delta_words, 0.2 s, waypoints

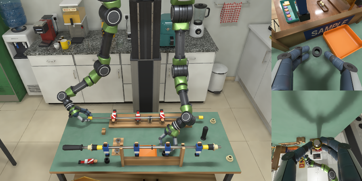R -377 1109 1081, 76 65 0, 0 0 100, 17, tips 0 -17 145, 12 16 146, -12 18 146. L 152 1125 816, -34 74 -57, -86 0 51, 39, tips 0 29 145, 12 -27 147, -12 -28 147. Base. Camera 2022, -2 62 78, 100 3 0

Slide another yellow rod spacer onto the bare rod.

R right 0 open 1t500499500i500501500m500501500 L left 4 down 19 near 6 cw 1 open 8t500504500i500496500m500496500 B500500500
